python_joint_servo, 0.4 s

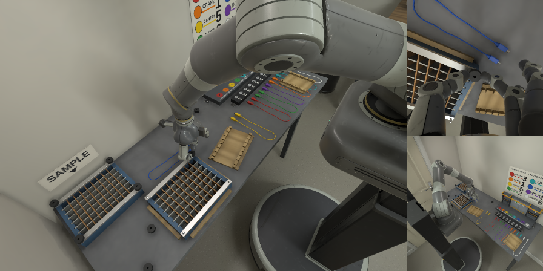R joints -58 62 -42 102 49 49 41, 547 234 868, 1 0 -100, 30 -95 0, 21, tips 0 -24 176, 30 94 176, 0 21 178, -30 99 175. Torso joints 884. Base. Camera 165 565 1556, 43 -47 -77, -79 -61 -7
arm.servo_j([-1.009, 1.084, -0.727, 1.779, 0.857, 0.848, 0.715])
arm.gripper.move(0.021)
arm.move_thumb(0.000, -0.024, 0.176)
arm.move_index(0.030, 0.094, 0.176)
arm.move_middle(0.000, 0.021, 0.178)
arm.move_ring(-0.030, 0.099, 0.175)
torso.move(0.884)
base.move(0.000, 0.000, 0.000)

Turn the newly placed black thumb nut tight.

arm.servo_j([-1.124, 1.190, -0.893, 1.787, 0.987, 1.009, 1.415])
arm.gripper.move(0.007)
arm.move_thumb(0.000, -0.009, 0.170)
arm.move_middle(0.000, 0.000, 0.170)
